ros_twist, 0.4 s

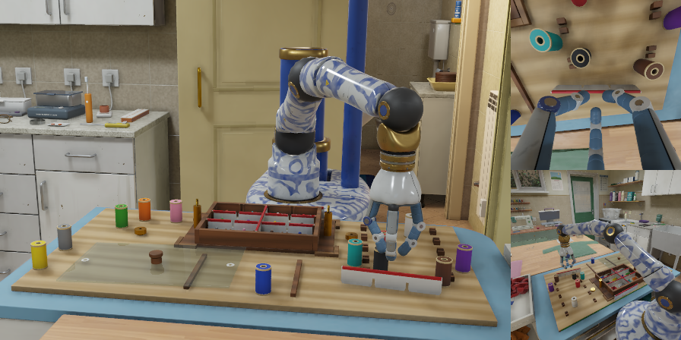R 618 232 88, 0 1 -100, 60 80 0, 23, tips 0 -19 146, 17 10 147, -17 10 147. Base. Camera 1687 154 501, -96 -15 -25, -16 99 1

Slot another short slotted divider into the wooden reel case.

twist: {linear: {x: 0.000, y: 0.001, z: -0.013}, angular: {x: 0.00, y: 0.00, z: 0.00}}
gripper: {position: 0.023}
thumb: {thumb_x: 0.000, thumb_y: 0.000, thumb_z: 0.000}
index: {index_x: 0.000, index_y: 0.000, index_z: 0.000}
middle: {middle_x: 0.000, middle_y: 0.000, middle_z: 0.000}
cmd_vel: {linear: {x: 0.000, y: 0.000}, angular: {z: 0.000}}
